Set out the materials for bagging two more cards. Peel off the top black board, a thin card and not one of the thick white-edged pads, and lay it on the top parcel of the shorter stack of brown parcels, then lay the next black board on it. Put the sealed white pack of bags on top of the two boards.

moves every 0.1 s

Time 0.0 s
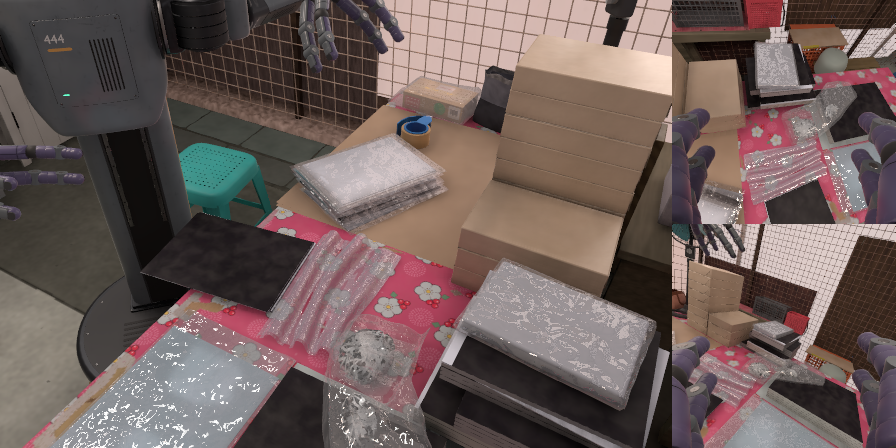C538 R384620423599507490493468405151t522413676i522587676m478587676r478413676e270676501 L505591482545573448433489427151t522588676i522412676m478412676r478588676e484597607

Lt500499500i500501500m500501500r500499500
L496503495501501502500t500491500i500509500m500509500r500491500
L490509486502503505500t500488500i500512500m500512500r500488500
L484516476504505508500t500489500i500511500m500511500r500489500
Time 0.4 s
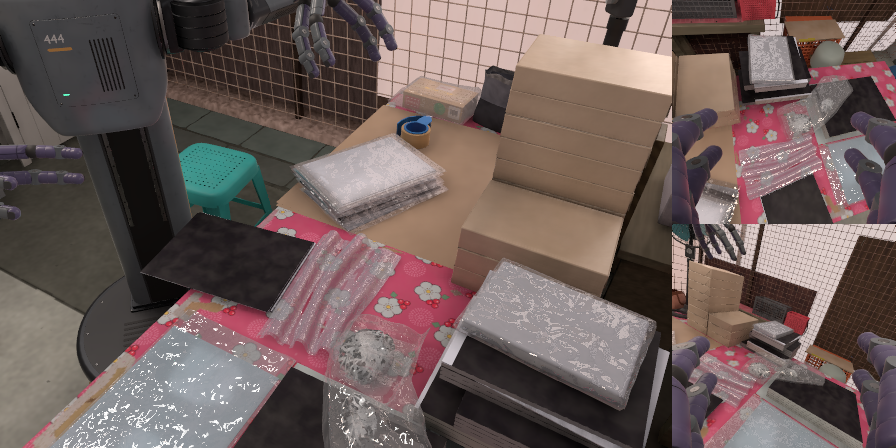C538 R384620423599507490493468405151t522413676i522587676m478587676r478413676e270676501 L503593479541575449432488428140t522580676i522420676m478420676r478580676e486596604

L478522467505507511500t500492500i500511500m500511500r500489500
L475525463505509513500t500495500i500511500m500511500r500489500
L472526463505509514500t500495500i500511500m500511500r500489500
L472526465505508514500t500494500i500511500m500511500r500489500
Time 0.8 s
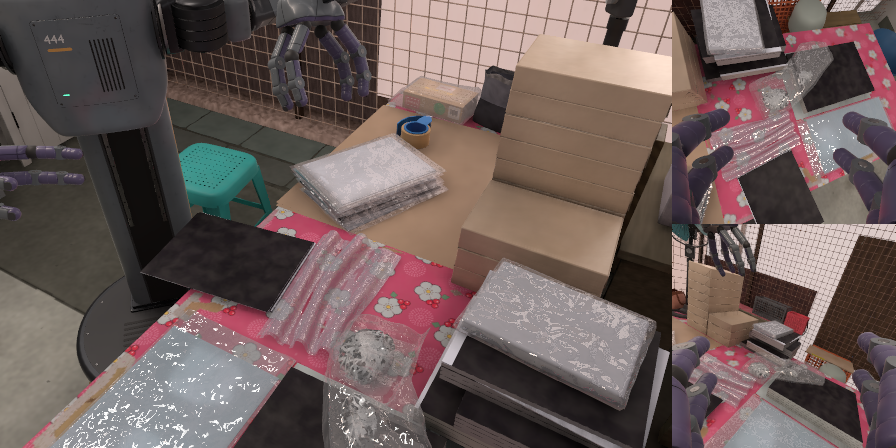C538 R384620423599507490493468405151t522413676i522587676m478587676r478413676e270676501 L490605462516586452426479436116t522570676i522435676m478435676r478565676e497592590

L471527465504508514500t500493500i500511500m500511500r500489500
L471528466504508515500t500492500i500512500m500512500r500489500
L471528467503507515500t500492500i500512500m500512500r500488500
L471528467502507516500t500491500i500512500m500512500r500488500
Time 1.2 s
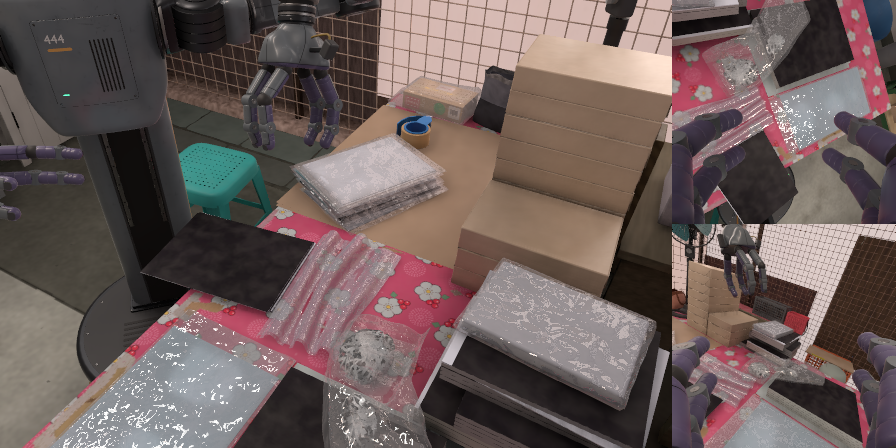C538 R384620423599507490493468405151t522413676i522587676m478587676r478413676e270676501 L478616449495590457425468442096t522562676i522447676m478447676r478554676e506593574

L471529467502507516500t500491500i500512500m500512500r500488500
L471530468501506516500t500491500i500512500m500512500r500488500
L471531468500505516500t500491500i500512500m500512500r500488500
L470531470499504516500t500489500i500512500m500512500r500488500
